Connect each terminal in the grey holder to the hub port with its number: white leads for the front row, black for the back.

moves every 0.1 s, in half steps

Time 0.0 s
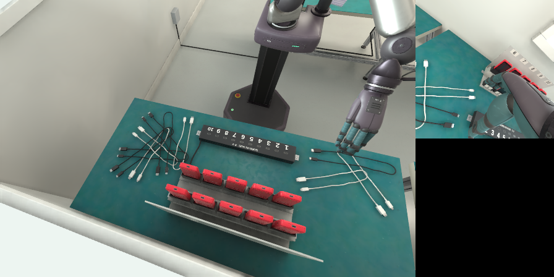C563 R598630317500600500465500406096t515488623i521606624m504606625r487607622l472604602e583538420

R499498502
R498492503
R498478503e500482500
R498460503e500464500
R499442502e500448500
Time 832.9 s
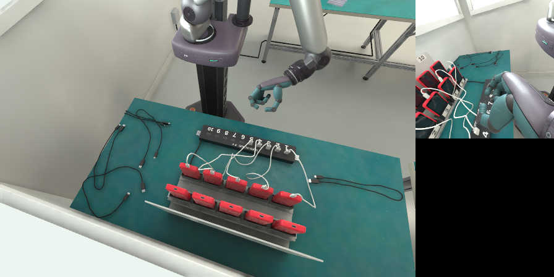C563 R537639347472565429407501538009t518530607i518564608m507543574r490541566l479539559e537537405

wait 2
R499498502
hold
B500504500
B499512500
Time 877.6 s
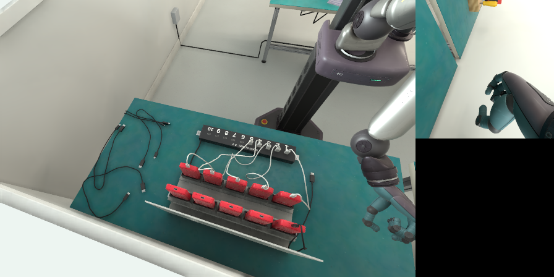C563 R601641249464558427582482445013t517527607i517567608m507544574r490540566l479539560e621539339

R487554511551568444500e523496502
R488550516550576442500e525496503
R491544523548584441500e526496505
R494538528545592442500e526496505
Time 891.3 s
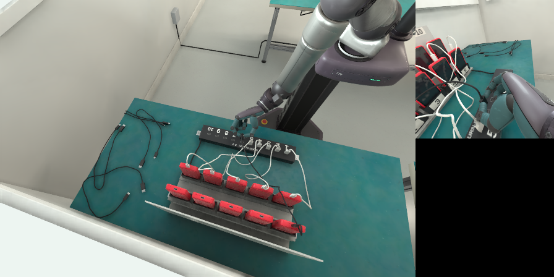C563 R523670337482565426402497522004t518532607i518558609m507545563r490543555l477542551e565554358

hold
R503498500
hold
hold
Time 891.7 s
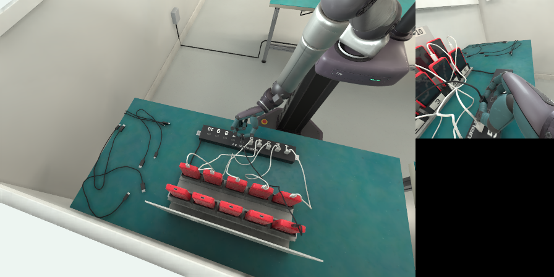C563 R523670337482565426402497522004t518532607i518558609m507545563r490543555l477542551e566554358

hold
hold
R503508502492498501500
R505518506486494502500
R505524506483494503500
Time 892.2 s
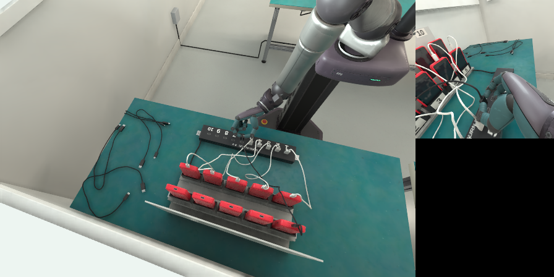C563 R523671337482562424402497520004t518532607i518558609m507545563r490543555l477542551e564556358

R504524505
R503516502
hold
hold
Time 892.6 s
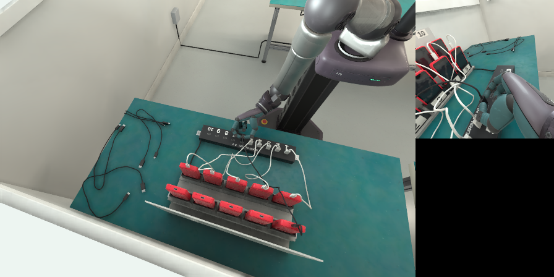C563 R523674337483559421402497519005t518532607i518558609m507545563r490543555l477542551e560561359

hold
R502502504499496502500
R502506504499494504500
R502508504
R500508503
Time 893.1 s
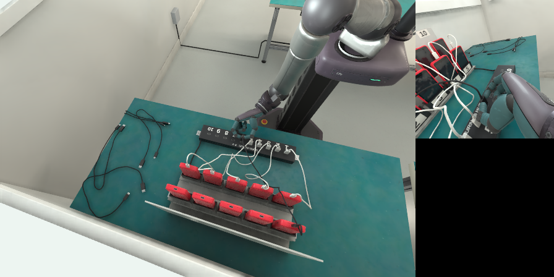C563 R523675337484558420402496517005t518532607i518558609m507545563r490543555l477542551e559563359

hold
R502504501t500510495i502488493l501500500
R502504501t500512493i503487491r500500501
Rt500514492i503485490
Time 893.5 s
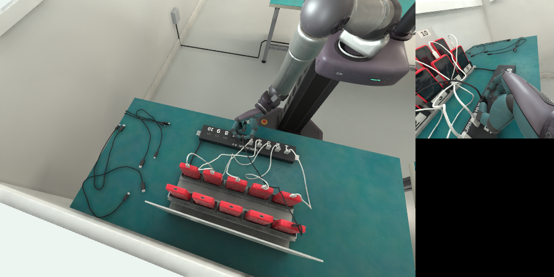C563 R523675337484558420401495517005t519532607i518558609m507545563r490543555l478542551e559564359

Rt501515491i504483489
Rt501517490i504482488
Rt501519488i503481486
R502502501
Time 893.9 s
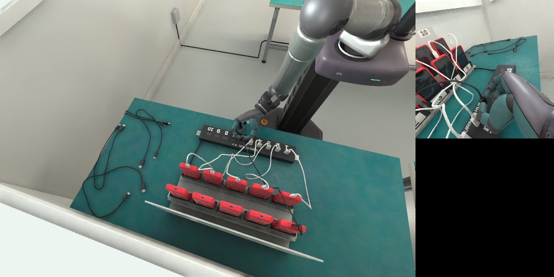C563 R523676337484558420401495517005t519532608i518558609m507545563r490543556l478542551e559564358

hold
hold
hold
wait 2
R503502500
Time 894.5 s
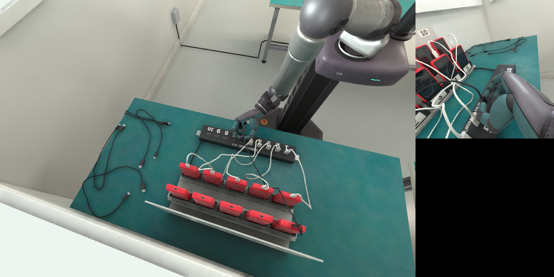C563 R523676337484558420401496517004t519532607i519558609m507545563r490543556l478542551e559564358

R506502499500498500500
R504502498500490500500
R501502496500484500500
R498502496500482500500
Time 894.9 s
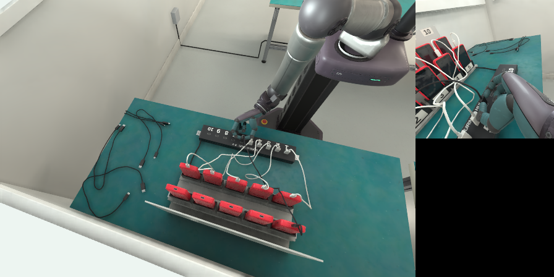C563 R524676337488558420401495512004t518532608i519558609m507545563r490543556l478542551e558564359

R496502499500484500500
R496502502500492500500
R495500504500502500500
R498500506500512500500
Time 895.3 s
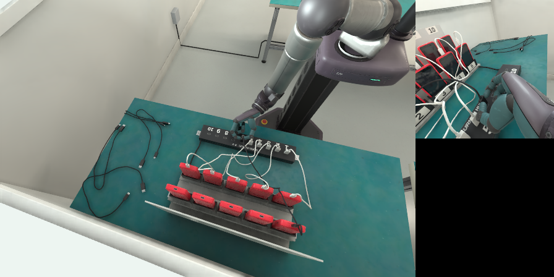C563 R523676337491558419400495508004t519532607i519558609m507545563r490543556l478542551e558565360

R500500507500520500500
R501500508500524500500
R504502508500526500500
R506502509500524500500
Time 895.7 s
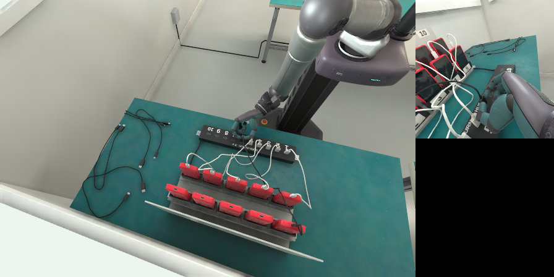C563 R523676337482558421402495519004t519532607i519558609m507545563r490543556l478542551e558564359

R508500506500518500500
hold
R506500502501500498500
R506500499501490498500e501502498
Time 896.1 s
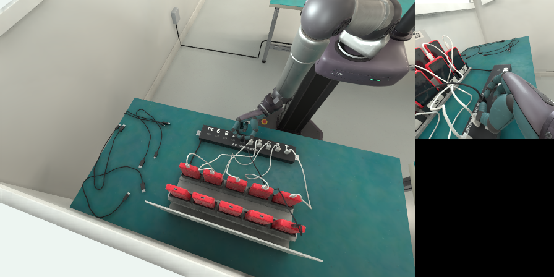C563 R524676337478558422403496524004t519532608i519558609m507545563r490543556l478542551e559564357

R504500498500482500500
R500502500500484500500
R497502500500488500500
hold
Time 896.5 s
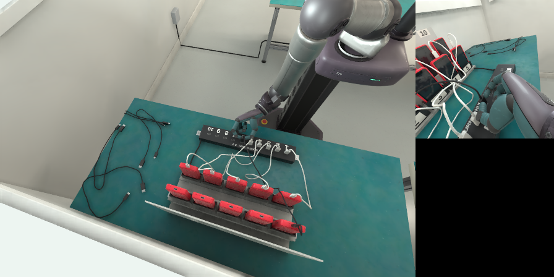C563 R524676337484558420402496517004t519532608i519558609m507545563r490543556l478542551e559564358

R499504502
hold
hold
hold
R502504501502494507500
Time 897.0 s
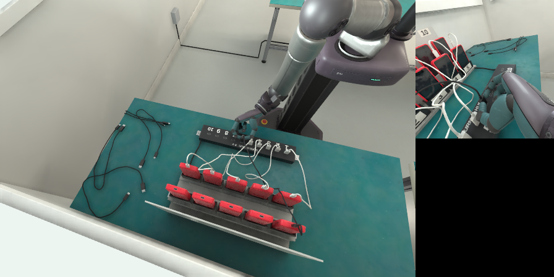C563 R524676337485558420401496516004t519532608i519558609m507545563r490543556l478542551e559565358

R503506500503488512500
R502508501501484513500
R500508503497486508500i503481488
R500508503493494500500
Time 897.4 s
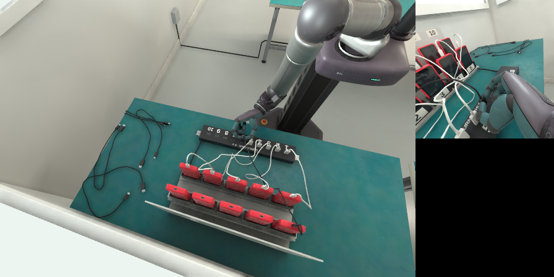C563 R524676337486557419401490510004t520532608i519558609m507545563r490543556l478542551e558567358

R499508504492502494500
R500508503494510491500
R499508502498516489500
R500508500503520490500
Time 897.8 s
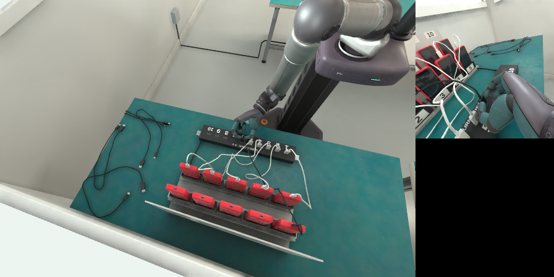C563 R524676337486555418401494513004t520532608i519558609m507545563r490543556l478542551e557567359

R501506498507522490500
R501504498509520494500
R502504497511514496500
R501504498512506501500
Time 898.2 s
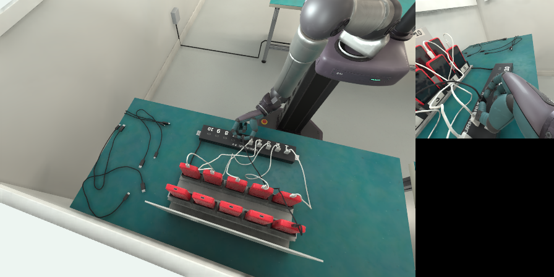C563 R523677337480559422403497522004t520532607i519558609m507545563r490543556l478542551e559564358

R501504498509498504500
R502504501502490507500
R500504503495486506500
hold
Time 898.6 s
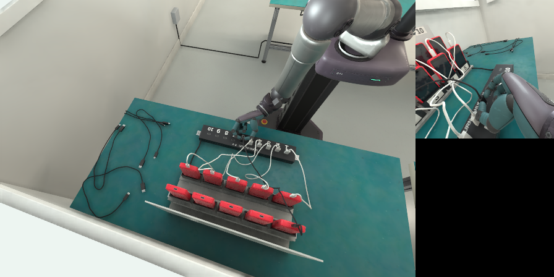C563 R524677337481560423402494520004t520532607i519558609m507545563r490543556l478542551e559564357

R500504503494492501500
hold
R502504501t498519487
hold
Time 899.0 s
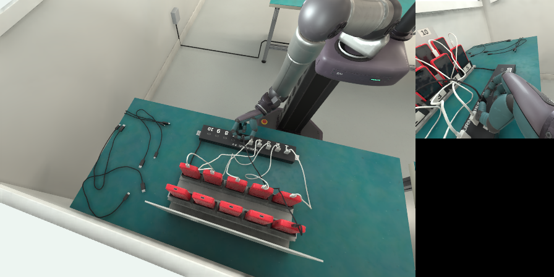C563 R524677337483558420402494516004t520532607i519558609m507545563r490543556l478542551e558566358

hold
R502504501502500501500
R500504500503498500500
R499506502502492497500
R497506500500488493500
